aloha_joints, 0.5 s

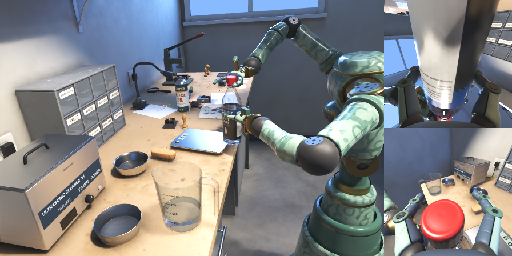R joints 141 23 -136 110 117 23 98, 458 72 267, 46 88 -14, 88 -47 0, 66, tips 0 -39 96, 0 38 96. L joints 78 59 -88 124 -34 -17 20, 439 40 157, 64 -76 0, 76 64 0, 55, tips 0 33 96, 0 -33 97. Torso joints 335. Camera 312 976 519, 26 -88 -41, -96 -25 -7
[1.355, 1.034, -1.531, 2.172, -0.598, -0.295, 0.347, 0.66, 0.000, 0.033, 0.096, 0.000, -0.033, 0.097, 2.459, 0.408, -2.378, 1.913, 2.044, 0.406, 1.709, 0.80, 0.000, -0.039, 0.096, 0.000, 0.038, 0.096, 0.335]

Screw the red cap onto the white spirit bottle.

[1.356, 1.034, -1.531, 2.173, -0.597, -0.295, 0.346, 0.48, 0.000, 0.000, 0.087, 0.000, 0.014, 0.076, 2.460, 0.407, -2.378, 1.913, 2.047, 0.407, 1.708, 0.72, 0.000, -0.039, 0.096, 0.000, 0.028, 0.096, 0.335]
